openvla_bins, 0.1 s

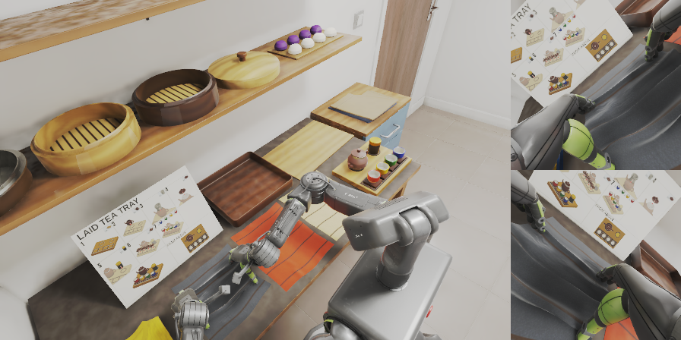R -41 349 1017, 7 75 65, -72 -41 56, 96, tips 15 -10 123, 21 106 124, 4 105 125, -13 106 121, -28 103 103. L -183 447 929, 11 73 68, 61 49 -63, 96, tips 15 11 124, 21 -106 124, 4 -105 125, -13 -107 122, -28 -101 104. Base. Camera 939, -11 -75 -66

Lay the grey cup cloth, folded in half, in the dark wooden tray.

128 124 125 128 128 128 212 128 130 128 128 126 128 128 130 128 128 126 128 128 126 129 128 126 126 128 128 128 209 128 127 127 128 130 127 128 126 127 128 130 128 128 130 129 128 128 128
